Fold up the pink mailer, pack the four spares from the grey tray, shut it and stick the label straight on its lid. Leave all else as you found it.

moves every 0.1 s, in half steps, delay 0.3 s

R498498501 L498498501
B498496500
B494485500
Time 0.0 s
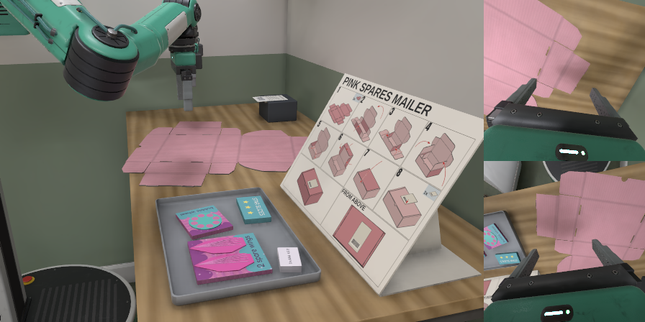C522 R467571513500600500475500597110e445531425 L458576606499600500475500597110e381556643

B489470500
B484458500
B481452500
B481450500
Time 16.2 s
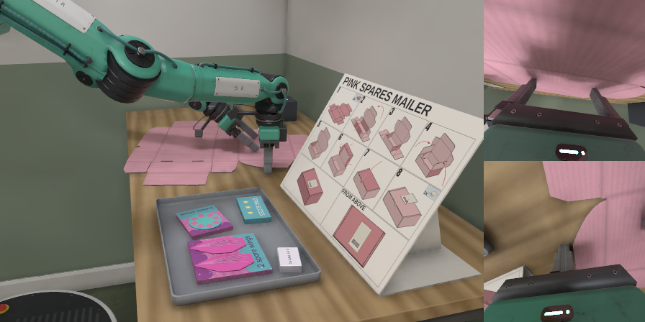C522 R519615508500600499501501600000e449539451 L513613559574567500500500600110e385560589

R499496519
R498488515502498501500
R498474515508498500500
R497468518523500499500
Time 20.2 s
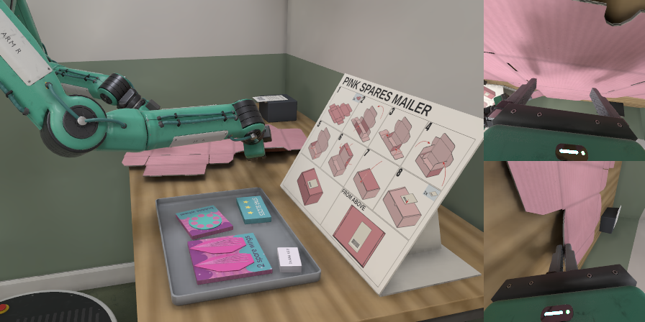C522 R514605526517561578489423563006e427561432 L448610558573568500499500600110e330563607

R498498499499500498495
hold
hold
hold
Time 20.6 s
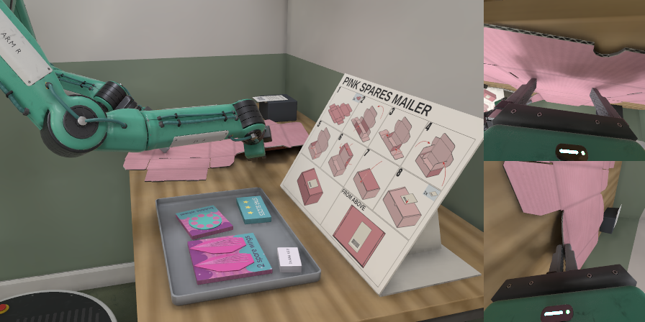C522 R514605526517561578489423563004e427561432 L447613558575567500499500600110e328564606

hold
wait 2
R501502496498500499513 L496520501
R501502498 L498524501
R498500507498498501500
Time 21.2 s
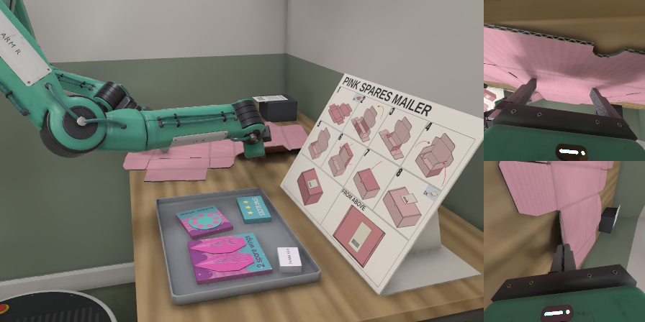C522 R514605526517560578489422562002e427561432 L447613558575566500499500600110e328564606

R497498518
R497500524500496500500 L494524502
R497500524500496500500
R498500521
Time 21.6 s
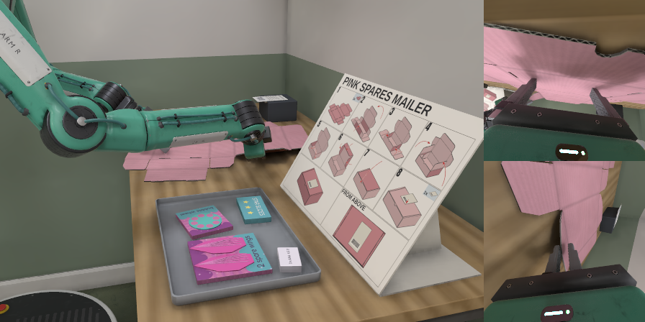C522 R514606526516561578489423563016e428561434 L448613558575566500499500600110e328564606

R498498520500498500484
R496496516500496500500
R497496509
R497496505499498498500
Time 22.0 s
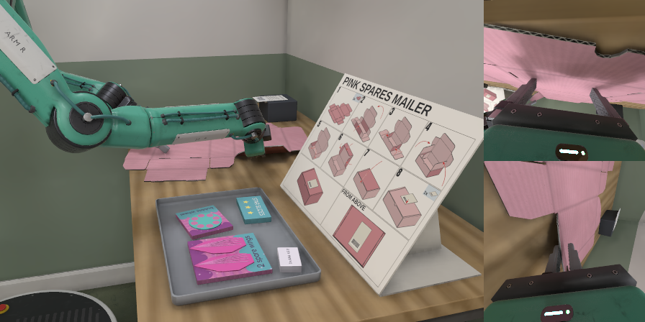C522 R513606531515561578488423562016e429560437 L447613558575566501499500600110e328564606

hold
R497498503
hold
hold
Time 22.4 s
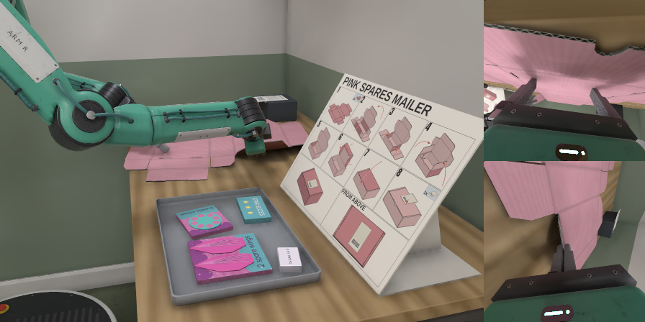C522 R513606532514561578486423563002e429559437 L447613558575566500499500600110e328564606

R484472509500486485510
R471448513497472470505e504496472
R462442507493468464500e504496463
R459444504495468464500
R452450502495466462500
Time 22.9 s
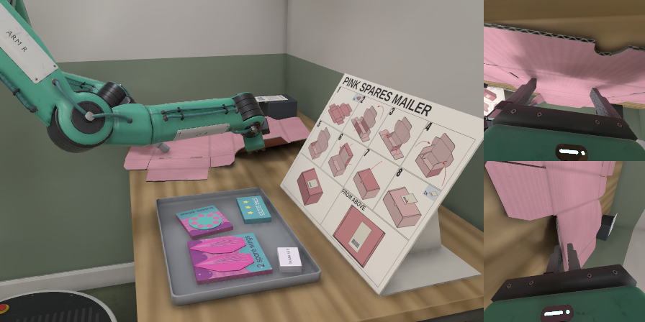C522 R510600533514561578472427562006e429559434 L448613558575566500499500600110e328564606

R446454502494466460500
R439462499496464457500
R435468499495462456500
R432476497494458454500
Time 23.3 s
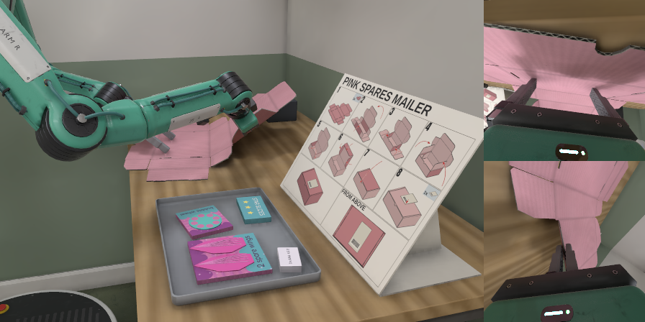C522 R501589532514561578438444555007e428560424 L448613558575566500499500600110e328564606

R432486497493456450500
R435494499493456448500
R438500502491456448500
R440506503491456450500
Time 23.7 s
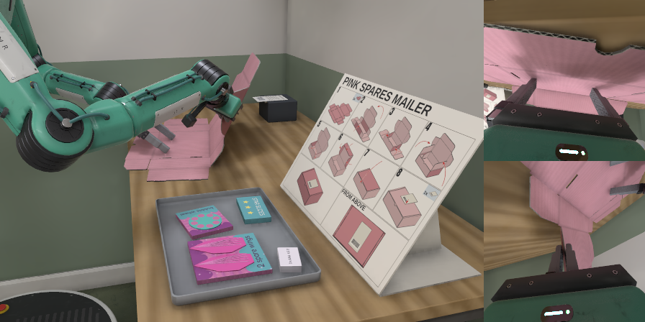C522 R488583530514561578410475535008e425559414 L447613558575566500499500600110e328564606

R443510505491454450500
R445514504491454448500
R447516505493456448500
R449520505493456448500
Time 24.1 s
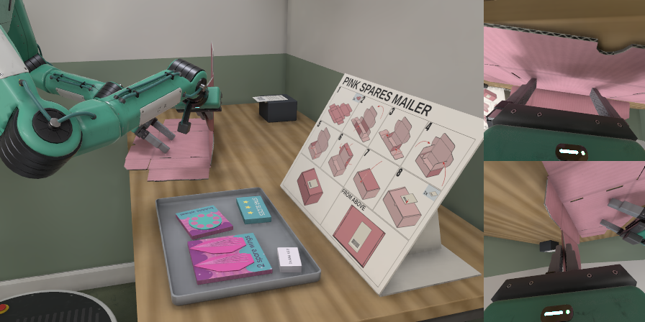C522 R477583529514561578401516505007e424557405 L447613558575566500499500600110e328564606

R452524506491458448500
R456528505491462455500
R459530504493468462500
R463534503495474468500
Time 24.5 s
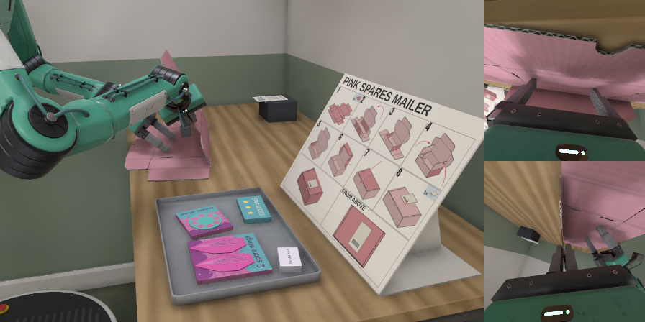C522 R468586529513560579416549477006e425555401 L447613558575566500499500600110e328564606

R465534502494478475500
R480522502495486485500
R490510501
hold
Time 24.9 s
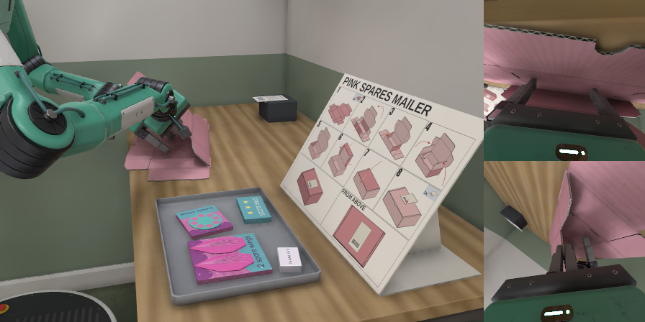C522 R459593529513560579442569457007e425554398 L447613558575566500499500600110e328564606

hold
hold
hold
Le501506489
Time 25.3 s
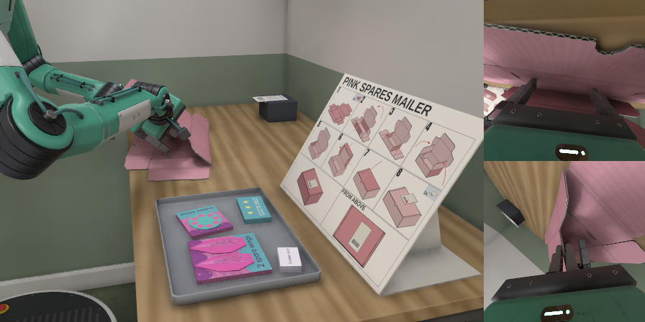C522 R458594529513560579445571456007e424554397 L447613558575566500499500600110e328564606

Le485518465
Le471528440
Le467530426
Le470528421
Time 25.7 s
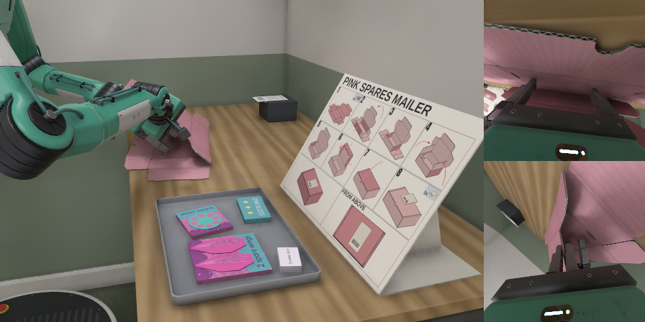C522 R458594529513560579445570456007e424554397 L448613558575566500499500600110e326565603

Le473526418
L494524502e479522415
Le486516433
L494524502
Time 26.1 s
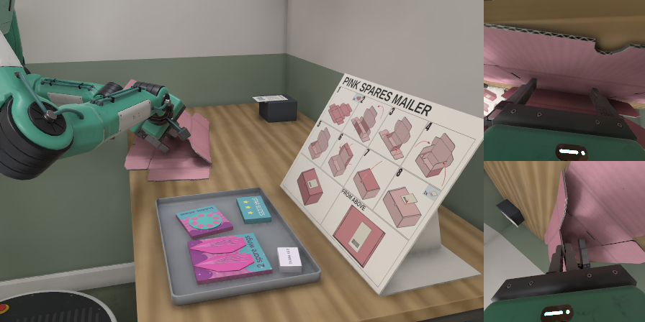C522 R458594529513560579445570456007e424554397 L448613558575566500499500600110e318571586

hold
hold
hold
R522484504501514523506
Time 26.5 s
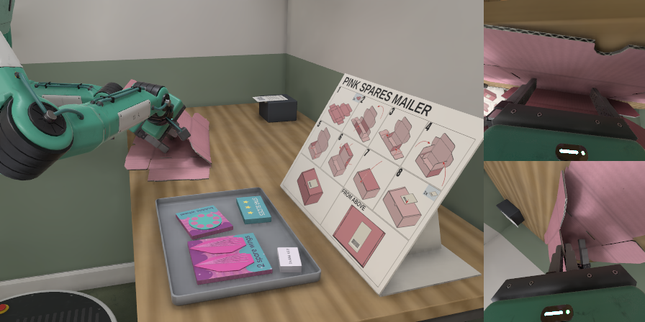C522 R458594529513560579445570456007e425554397 L447613558575566500499500600110e316573578

R545464505504528543508
R555460509508538554500
R554470505508546560500
R551478503506548563500
R552482505508548562504
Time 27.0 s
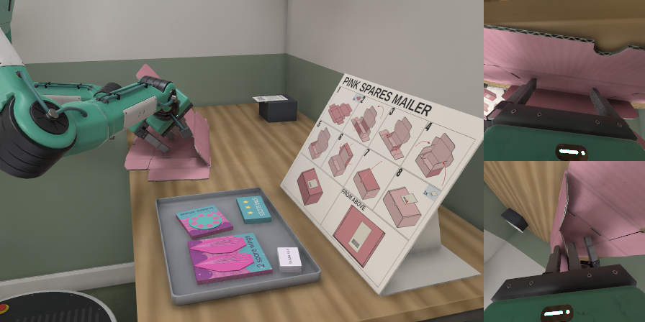C522 R464589530512560579425558467015e426554400 L447613558575566500499500600110e316573578

R554486507508546560500
R554492507507544558500
R552496507508544556500
R547496503507540550505
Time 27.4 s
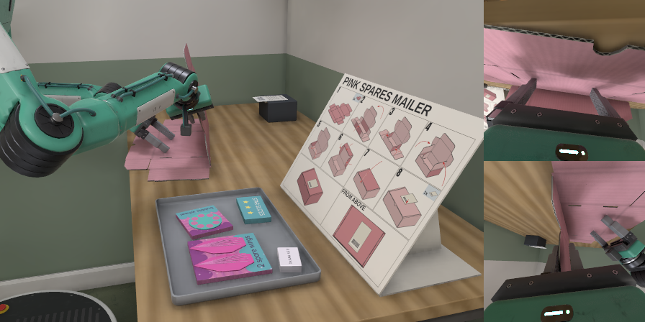C522 R476584531511560579401515502019e426557407 L447613558575566500499500600110e316573578

R525476472503524530500
R501458439499510511519 L491520505500498508484
R479476431484508511500 L469498522500494515500
R467506439466512521534 L449472540502492522467
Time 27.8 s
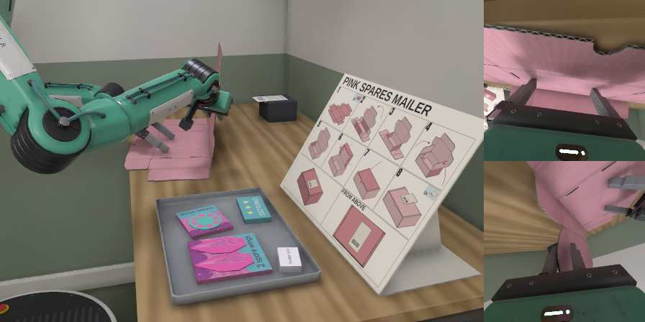C522 R487582531511561579408475532024e426558412 L447613558575566500499500600110e316573578

R454540457446518529500 L444454542513514529500
R446562474435524534524 L437458534525540541474
R452560508446538529500 L437468527531558547500
R464548540460550518509 L437474521533568548475
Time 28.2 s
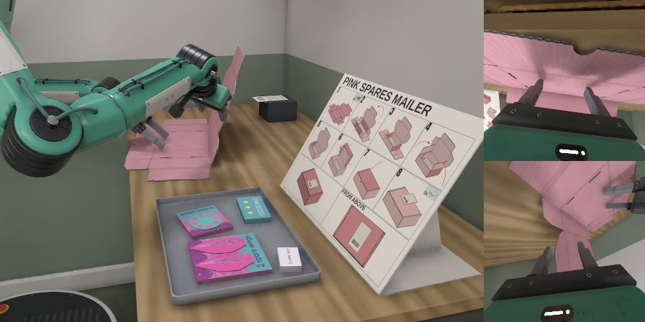C522 R483579518510571570414471541064e426556404 L442610563569572504495499600073e313572581

R471540563468554512500 L438482516533576548500
R473532577471556509509 L440492510530578545486
R472530581471558507500 L448504501522584539500
R474532579473556506505 L455514495514588533487e549466544
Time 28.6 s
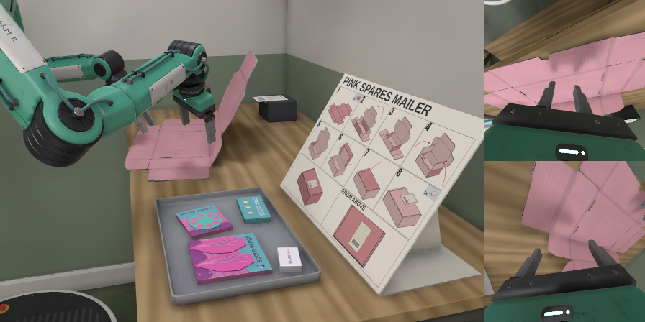C522 R473593521507595532441478578097e430558424 L426602569539592499545482588026e324559613

R478538573478546504500 L458522492511590530500e545476530
R480546566485534505500 L463524488509584529500
R489554545492518502500 L479512492506550519500
R495556526 L493502496
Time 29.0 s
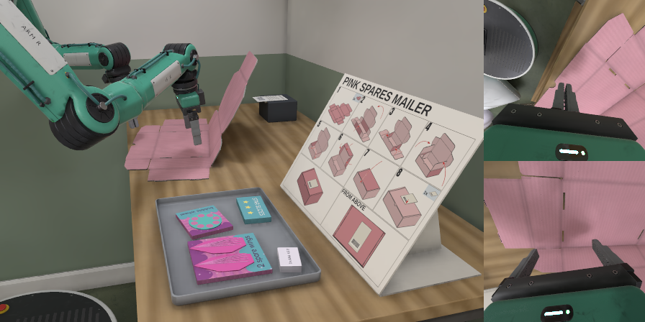C522 R468600539510599507480495598110e427559452 L416604570511599499592490539000e334551624

R497550509 L497498497500502500500
R496540501
R498522499500500500500 L499498498500500500500
hold
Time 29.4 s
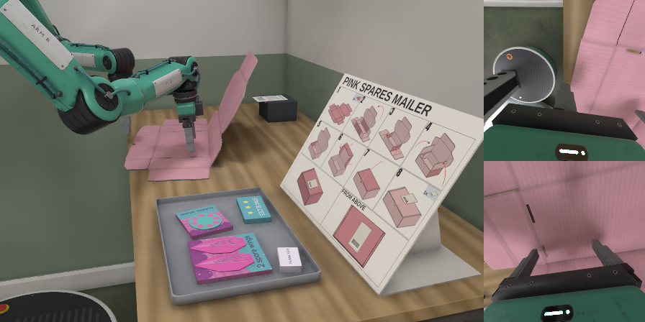C522 R466612548509600500492500600110e424559462 L412607569500600500600500508000e338550625

hold
hold
hold
hold
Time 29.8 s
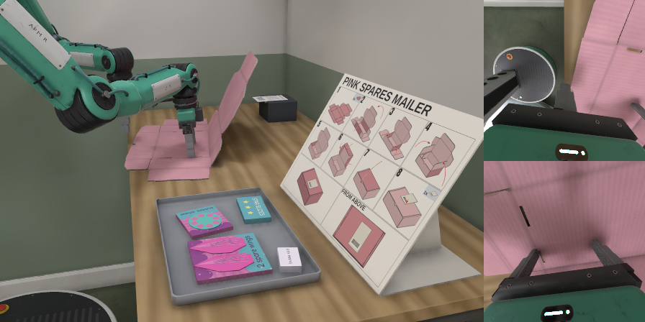C522 R466614548509600500492500600110e424558463 L412607569500600500600500508000e338550625

hold
L500500500
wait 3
Le485520477
Le469540453
L500500500e466546441
Le469546438
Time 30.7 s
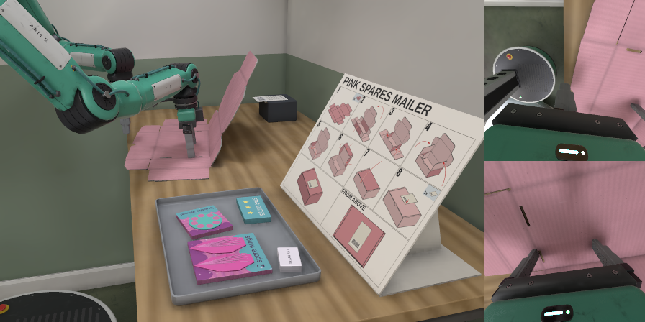C522 R466614548508600500492500600110e424558463 L412607569500600500600500508000e337551623

Le470546434
Le472544427
Le481530445
L498500501
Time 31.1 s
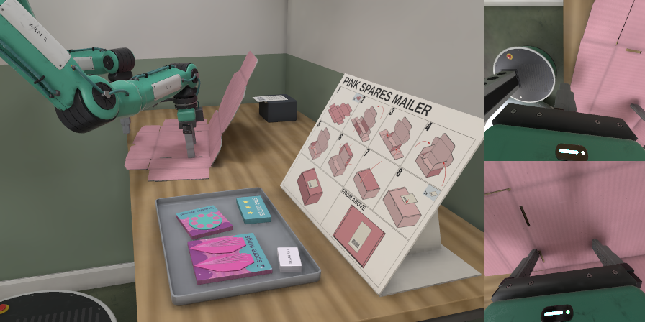C522 R466614548509600500492500600110e424558463 L412607569500600499600500508000e329562610

hold
hold
hold
R498522499 L502516499
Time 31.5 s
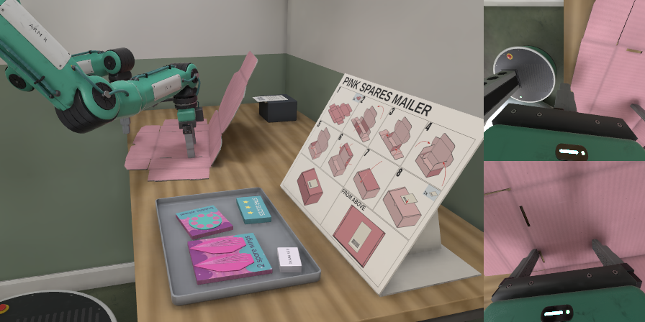C522 R466614548509600500492500600110e424558463 L412607569500600500600500508000e326565603

R498524499 L500534500
L498540499
L502536499
L511522501
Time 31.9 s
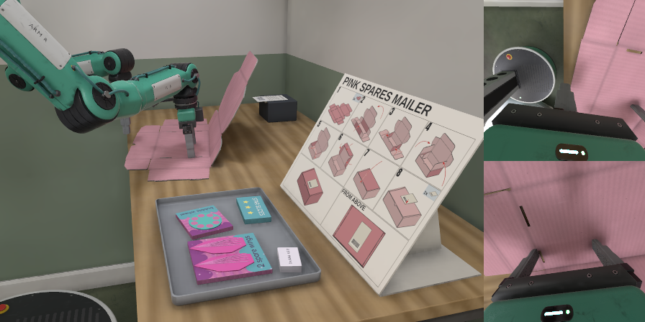C522 R466614548509600500492500600110e424558463 L412610569500600500600500508000e326565603

L517506501
L520500502
L511494501
L504486501501498496500
